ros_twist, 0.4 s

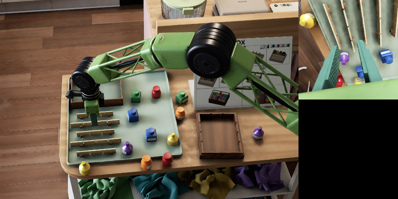R 1050 165 155, 0 0 -100, 58 -82 0, 34. Base. Camera 333 1046 1436, 33 -61 -72, -88 -48 0

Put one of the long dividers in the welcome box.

twist: {linear: {x: 0.000, y: 0.000, z: -0.085}, angular: {x: 0.00, y: 0.00, z: 0.00}}
gripper: {position: 0.034}
cmd_vel: {linear: {x: 0.000, y: 0.000}, angular: {z: 0.000}}
